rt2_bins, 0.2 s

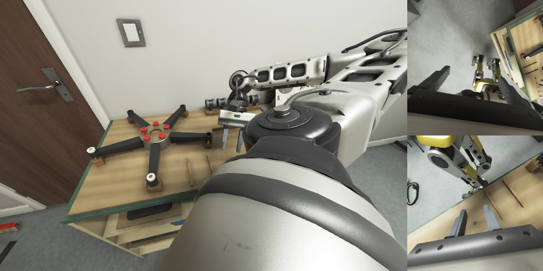R 158 -389 114, -16 51 -84, 93 37 4, 38. L 295 235 485, 0 0 -100, 0 -100 0, 110. Base. Head -60 42. Camera 82 -72 449, 37 -64 -67, -87 -50 0

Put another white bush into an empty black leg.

0 101 96 119 136 133 116 167 128 128 128 128 128 128 0 128 128 128 128 128
